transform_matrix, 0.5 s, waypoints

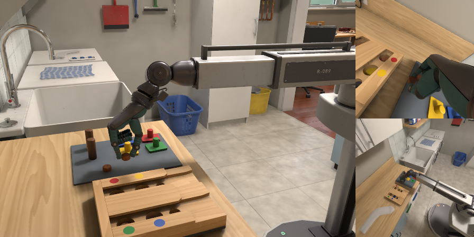R 840 73 945, -2 26 -97, 99 11 0, 4, tips 15 31 121, 16 66 122, 7 33 79, -8 29 71, -17 31 63. Base. Camera 874 807 1339, -21 -90 -38, -97 23 0
matrix: -0.108 0.994 -0.025 0.840 0.960 0.111 0.256 0.073 0.257 0.004 -0.966 0.945; gripper: 0.004; thumb: 0.015 0.031 0.121; index: 0.016 0.066 0.122; middle: 0.007 0.033 0.079; ring: -0.008 0.029 0.071; little: -0.017 0.031 0.063
base: 0.000 0.000 0.000

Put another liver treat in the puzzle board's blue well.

matrix: -0.109 0.994 -0.026 0.841 0.960 0.112 0.257 0.191 0.259 0.003 -0.966 0.952; gripper: 0.000; thumb: 0.016 0.038 0.119; index: 0.016 0.058 0.121; middle: 0.007 0.033 0.072; ring: -0.008 0.029 0.065; little: -0.017 0.031 0.059
